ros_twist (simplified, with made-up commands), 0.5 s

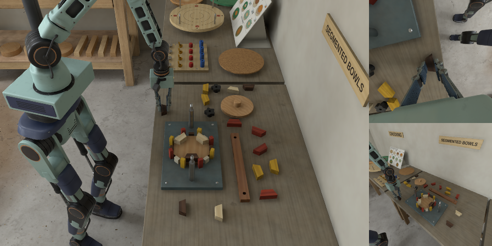R 374 223 32, 0 1 -100, -94 -33 -1, 23. Base. Camera 802 -863 1042, -21 69 -69, 96 29 0

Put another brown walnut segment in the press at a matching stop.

twist: {linear: {x: 0.011, y: -0.017, z: 0.076}, angular: {x: 0.00, y: 0.00, z: 0.00}}
gripper: {position: 0.012}
cmd_vel: {linear: {x: 0.000, y: 0.000}, angular: {z: 0.000}}
